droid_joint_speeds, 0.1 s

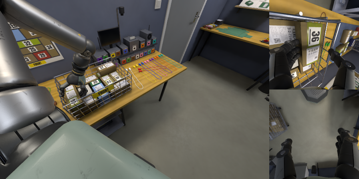R joints 165 39 -141 108 -84 51 75, 438 -304 395, 0 0 -100, 48 88 0, 126, tips 0 -75 145, 23 74 147, 0 74 147, -23 74 147. L joints -26 135 -8 118 -73 27 96, 259 541 158, -52 24 -82, -75 34 57, 82, tips 0 51 145, 23 -49 147, 0 -49 146, -23 -49 147. Torso joints 691. Base. Head 29 49. Camera 122 39 615, 58 32 -75, 48 -88 0

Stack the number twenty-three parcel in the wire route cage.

[0.00, 0.00, 0.00, 0.00, 0.00, 0.00, 0.00, 0.00, 0.000, 0.000, 0.000, 0.000, 0.000, 0.000, 0.000, 0.000, 0.000, 0.000, 0.000, 0.000, 0.00, 0.00, 0.00, 0.00, 0.00, 0.00, 0.00, 0.35, 0.000, 0.000, 0.000, 0.000, 0.000, 0.000, 0.000, 0.000, 0.000, 0.000, 0.000, 0.000, 0.000, 0.000, 0.000, 0.00, 0.00, 0.00]
